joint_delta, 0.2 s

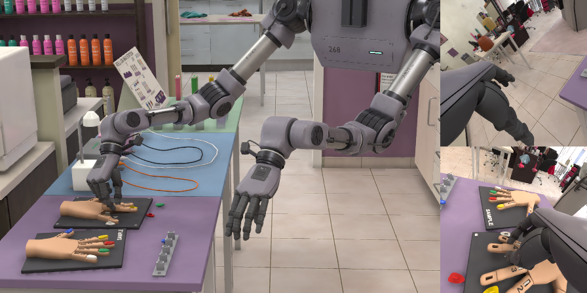R joints 26 31 64 52 -62 -15, 580 -474 49, -3 27 -96, 100 3 -2, 3, tips 14 35 124, 22 61 125, 5 45 63, -12 42 56, -28 40 51. L joints 33 -17 74 159 63 -168, 675 18 139, 14 -4 -99, -99 -11 -14, 96, tips 15 12 123, 26 -105 124, 5 -106 125, -16 -106 122, -40 -102 103. Torso joints 498. Base. Camera 1788 748 739, -78 -55 -30, -57 82 -2

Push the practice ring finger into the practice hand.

R500499499498501500497t503511497i499489496m500500500r500500500l500500500 L501500499501500500500i500500500m500500500 B500500500
